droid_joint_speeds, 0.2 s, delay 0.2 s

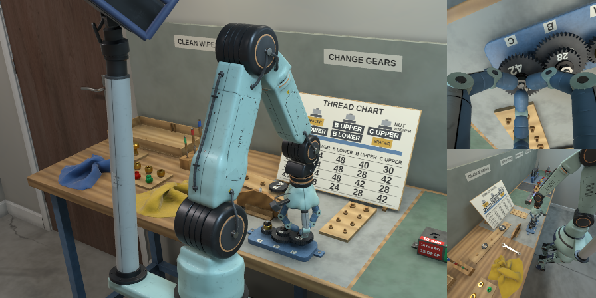R joints 5 11 135 1 27 -47, 318 -27 54, -1 0 -100, 75 66 -1, 13, tips 0 -14 133, 13 8 133, -13 7 133. Torso joints 287. Base. Camera -774 -639 863, 72 56 -40, 59 -80 -7

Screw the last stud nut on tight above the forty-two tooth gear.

[0.00, 0.00, 0.00, 0.02, 0.00, 0.83, 1.00, 0.000, 0.011, 0.000, -0.006, -0.003, 0.000, 0.002, 0.003, 0.000, 0.000, 0.000, 0.000, 0.00]
